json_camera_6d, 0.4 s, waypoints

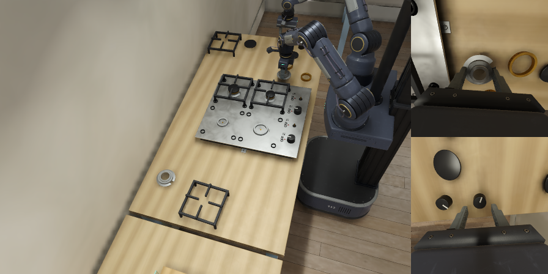R 480 -603 2004, 11 59 80, -94 -20 28, 52. L 431 -353 1840, 12 59 80, 38 -77 51, 57. Base. Camera 2180, -12 -59 -80
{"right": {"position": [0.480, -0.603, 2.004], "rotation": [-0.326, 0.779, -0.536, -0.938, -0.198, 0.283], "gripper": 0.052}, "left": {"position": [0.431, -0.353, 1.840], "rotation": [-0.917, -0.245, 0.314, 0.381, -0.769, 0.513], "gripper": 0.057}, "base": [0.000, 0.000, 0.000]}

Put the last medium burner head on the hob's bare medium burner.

{"right": {"position": [0.480, -0.603, 2.003], "rotation": [-0.326, 0.779, -0.536, -0.938, -0.198, 0.283], "gripper": 0.052}, "left": {"position": [0.394, -0.380, 1.762], "rotation": [-0.726, -0.498, 0.475, 0.678, -0.636, 0.370], "gripper": 0.042}, "base": [0.000, 0.000, 0.000]}
